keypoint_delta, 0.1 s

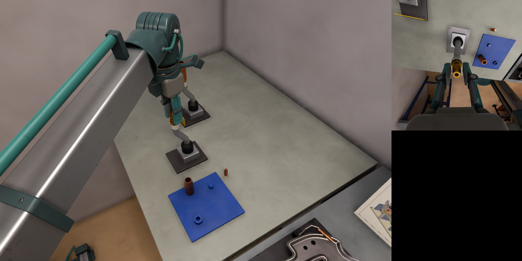R -88 433 496, 0 100 0, 64 0 -76, 26. Base. Camera 623, -5 71 71, 100 7 0

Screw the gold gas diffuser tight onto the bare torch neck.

R500500500511500486488500514 B500500500
